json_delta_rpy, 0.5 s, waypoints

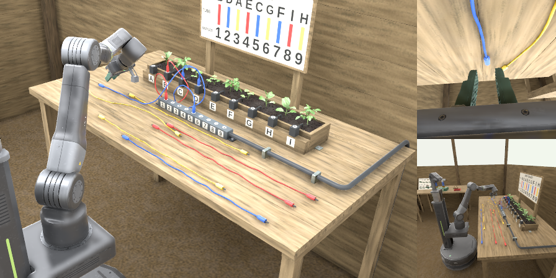R 573 439 65, -6 70 -71, -100 -7 1, 24. Base. Camera -504 -1163 866, 63 59 -50, 70 -71 4

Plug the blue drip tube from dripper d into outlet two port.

{"arm": {"position": {"x": -3.5, "y": 59.0, "z": -47.4}, "rotation": {"roll": 0.3, "pitch": -0.2, "yaw": 0.5}}, "base": {"forward": 0.0, "left": -0.1, "turn_left": 0.0}}
